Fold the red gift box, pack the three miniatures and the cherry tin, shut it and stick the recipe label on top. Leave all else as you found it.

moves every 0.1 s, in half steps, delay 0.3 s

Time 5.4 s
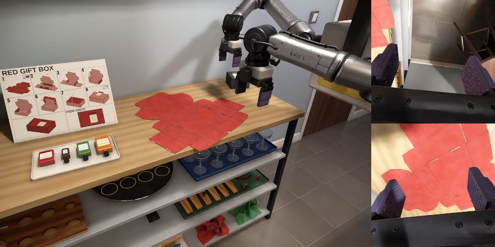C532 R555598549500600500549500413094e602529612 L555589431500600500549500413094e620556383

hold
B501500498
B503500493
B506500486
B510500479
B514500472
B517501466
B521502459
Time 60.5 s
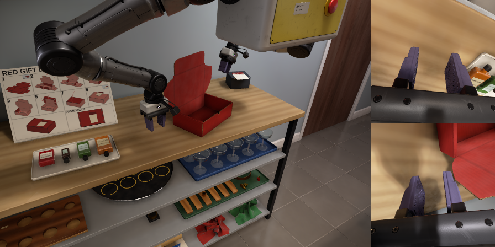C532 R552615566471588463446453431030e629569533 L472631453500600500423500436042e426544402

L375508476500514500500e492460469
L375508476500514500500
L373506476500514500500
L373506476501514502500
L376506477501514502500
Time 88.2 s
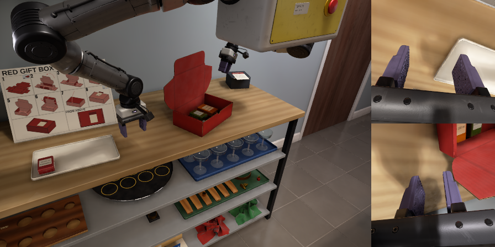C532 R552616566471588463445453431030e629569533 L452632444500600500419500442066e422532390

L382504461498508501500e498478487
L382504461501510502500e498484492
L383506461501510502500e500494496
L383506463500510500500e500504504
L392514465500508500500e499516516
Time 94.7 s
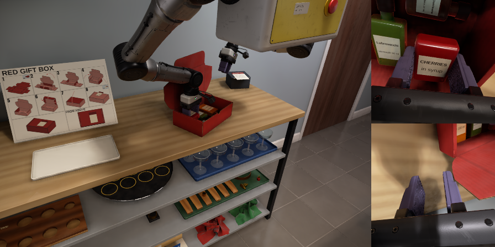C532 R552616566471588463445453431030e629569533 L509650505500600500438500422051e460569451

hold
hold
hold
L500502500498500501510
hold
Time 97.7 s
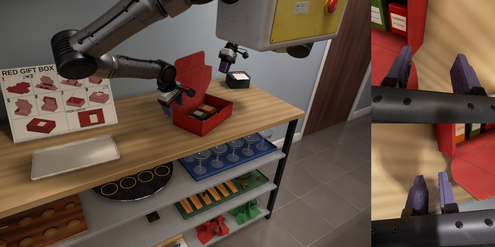C532 R551615566471588461447452430010e628569533 L489623477524593528441536428050e428548409

R457480498486480509500 L462454545520520482500
R454482491490486507500 L479464552514514487500
R452488483495492503500 L495476554507508492500
R465494482 L507488539
R481498483 L510498522500502500500
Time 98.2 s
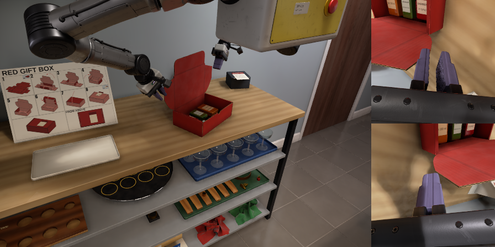C532 R540610566472580447463440429000e615567537 L478611487545581538438559447006e422534407

R498500486500496500500 L512502507500504500500
R502500486498492501500 L516502501502508499500
R507500481498490501500 L522502494502510499500
R511500477499492503500 L527502492500508500500
R515500471499496503500 L533502491500504500500
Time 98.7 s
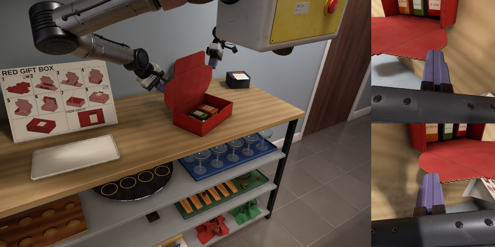C532 R536609563475580446466440427000e612567537 L479609491547580537437560451000e422535411

R518500463 L541502489
R518500454498508501500 L553502490502492499500
R516500446498516501500 L560502496502482499500
R510502438498530501500 L564504505499470498500
R498502435500542500500 L563502516499460498500
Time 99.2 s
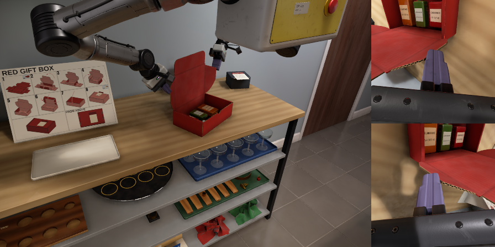C532 R541609555476580445467440427000e620570534 L488609488548580536436560452000e423537411

R481502438500550500500 L557502530500452500500
R473500453498544501500 L539500535500454500500e544570512
R500502509498504501500 L493500499500494500500e497496495
R527504565500462500500 L443502459502538499500e453422476
R514502584501448502500 L419504466502552499500
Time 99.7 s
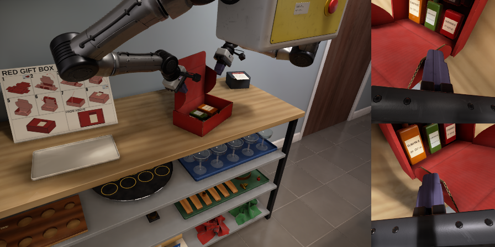C532 R539610540458580458443440443000e631577522 L503610493532580550457560432000e433556412

R489504570498450501500 L427504495500548500500
R455504541500458500500 L448504540500540500500
R427504515500470500500 L469504570502530499500
R436504486500490500500 L498504565500510500500
R460504468502508499500 L521506543498492501500
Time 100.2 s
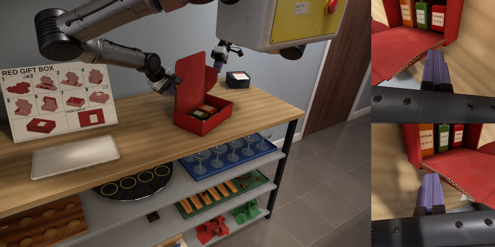C532 R538611555476580444469440426000e616570534 L487611491549580535435560453000e423536416

R488506466502524499500 L530506521500476500500
R496504473500536500500 L527504509500464500500
R502504477498540501500 L523502502500460500500
R505504478498536501500 L524502500502464499500
R501504479498522501500 L521502503502478499500
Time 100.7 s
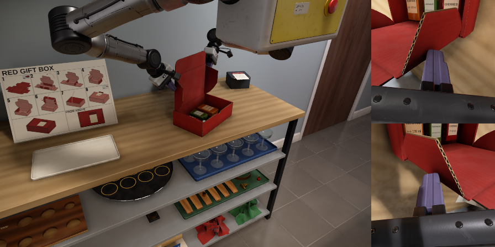C532 R528611550471580448461440430000e611573532 L490612502545580539440560447000e426540424

hold
hold
R508508474505514511500 L530506497510486506500e526552476
R523512460512528521500 L546510485519472516500e549588450
R536520450513520523500 L557518475521478516500
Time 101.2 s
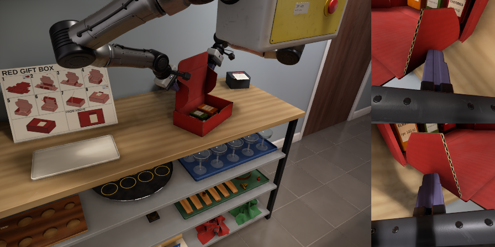C532 R530612549463580453450440437000e617575528 L492612501537581546450559437000e428546419

R531526454514508524500 L552524479522492518500
R527530458517502525500 L548530484521498521500
R529540455517500525500 L550538480521500521500
R526546457517498525500 L549544481521502521500
R518544463516498524500 L540542487518502520500e549548483
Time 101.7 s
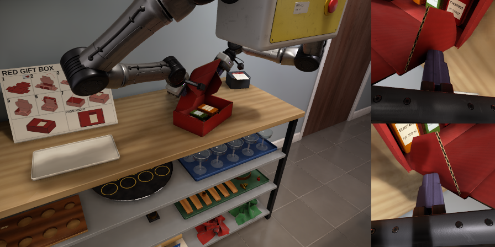C532 R539615541441576472453440435000e638580514 L502616493514576564447560440000e439564407

R507528472510498515500 L525526497512502512500e531530494
L514510506e514514502
Le506506508
hold
R490502489496498502522 L506500508
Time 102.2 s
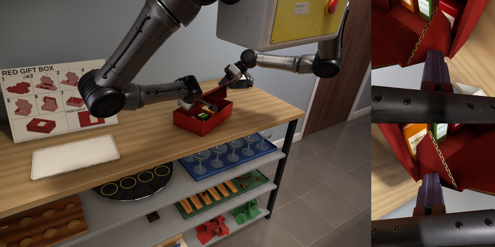C532 R546623536431569481462443427000e648581504 L508624488504569572438558447000e448573401

R502500504 L495498494
R517494516498500501500 L478494482502504499500
R535482517505502493500 L452490488497526504500
R544470503512504483500 L434488501492548506500e416406523
R539468494517504481500 L427492519492554506500
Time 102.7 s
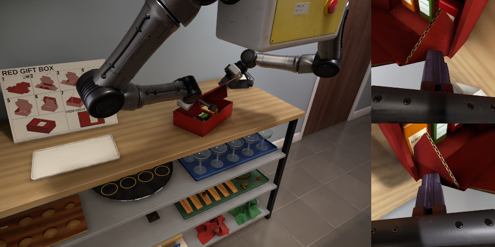C532 R547623538430569481462442428008e649580505 L506623487505569573438559449000e446571399

R535474485517504481500 L432500526492554506500
R530480475515504480500 L447508528491550504500
R517478472515504480500 L456510534493546503500
R510478471516504481500 L465512537494544505500
R495474462516504481500 L476516538492546506500
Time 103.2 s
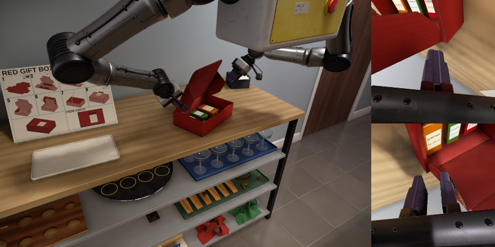C532 R557616536441581492452458423022e657575505 L491622490530574560418553476000e430551407

R479470452515504480500 L488520544492548506500
R474468459514504482500 L487516546495540507500
R483478473508504489500 L493510532495528504500e542452602
R489488481504502494500 L502508514495518503500e524484546
R490492483505500496500 L503510507495514503500e518500529
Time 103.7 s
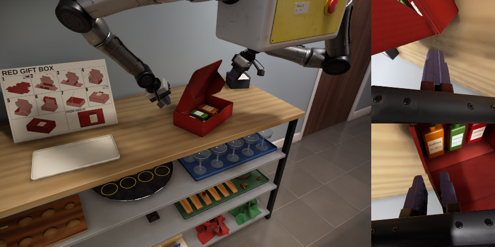C532 R555608525458591508442481421022e653579503 L484626502549579537413548512000e430523451

R489490485505500496500 L502506513497512504500e517500525
R489490487502502495500 L502506514496512502500e515500522
R489490487502502495500 L502506514496512502500e513500518
R489488487505500496500 L502506513498514501500
R489488485505500496500 L503506512498514501500
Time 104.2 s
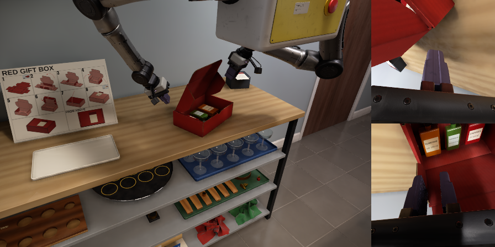C532 R552605520463592512440487421022e648582502 L484628506552581527415547523000e435520460

R488486484505502496500 L506510517497516504500e520506524
R471464472507502492500 L522520541495532504500e548518548
R451440459508502489500 L541530562494548505500e578538571
R440430467506502490500 L561536573492552506500e595558568
R439434478504502494500 L572540567492548506500e598576551
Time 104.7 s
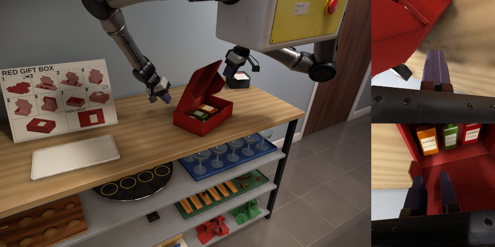C532 R548599515468593517439494421022e638586502 L486632512554583514419546537000e442523468

R439454498 L575540555494538505500e593580531
R442476512 L565534542497524504500e579572517
R464490513 L537520522499510503500e546542507
L512508506
L500500500
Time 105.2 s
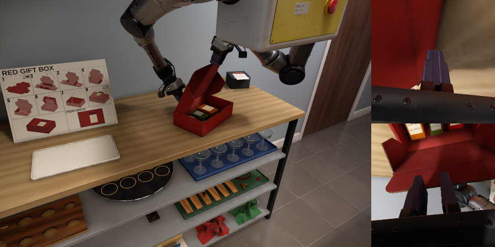C532 R531585512473594521438500422022e610589506 L504641528551585488438546563000e467542480

hold
L502500499
R498506501 L508500494500502500500
R498512501 L515500489
R497514504 L514500491e492504493
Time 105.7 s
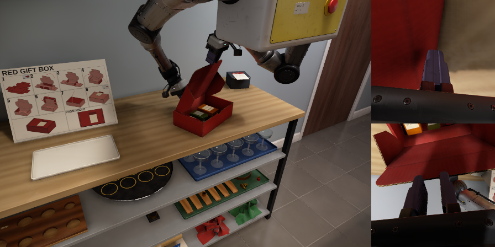C532 R530585512473594521438500422022e609589506 L506642529550586488438545564000e469543480

R497514504 L506500495
R505514496 L503500496
R514518487 L502500499
R518526482503500501500
R520532482505500506500
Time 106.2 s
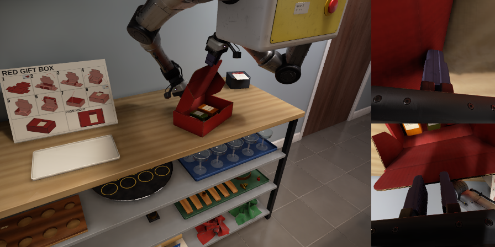C532 R530587512473594521438500422022e611589506 L508642527550586487438545564000e467543479

R520542482511500513500
R516548483515500517500 L500496500
R510544489515500517500 L493470503498498501500e479480497
R505534493512500516500 L487436504497496504500e458450500
R501526497509500514500 L494406492499494507500e445410506
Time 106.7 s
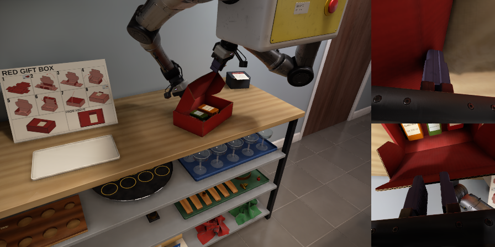C532 R535593508467590527437500422022e621590502 L508642527550586487438545564000e467543480

R502522499507500510500 L515398471497492508500
R502522499508500507500 L530406457495492507500
R500524500505500506500 L533422453495492507500
R497530504 L529450464496496506500
R494536505 L523478478
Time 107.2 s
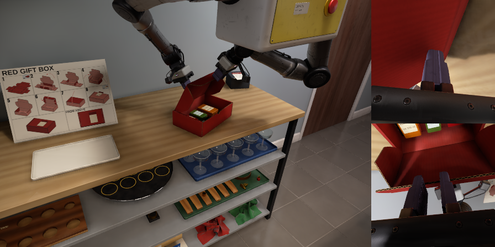C532 R537601506456582536437500422022e635589496 L510619522545588488432543559000e456520481

R491540509 L513494489
R489538510
R485532511
R487524511
R492512506
